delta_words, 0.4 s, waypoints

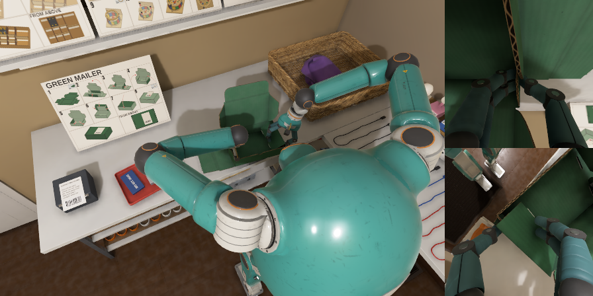R 249 879 634, -24 96 -11, -92 -19 34, 53, tips 0 -35 146, 12 34 146, -12 36 147. L 37 900 633, -11 87 47, -97 0 -23, 0, tips 0 6 145, 12 -8 146, -12 -7 145. Base. Camera 936, 1 83 56, 100 -2 0

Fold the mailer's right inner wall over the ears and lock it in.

R left 3 down 6 away 2 tipaway 6 ccw 4 tipright 10 close 7t500502499i500493500m500499500 L down 4 tipnear 1t500479489i500525485m500515494 B500500500
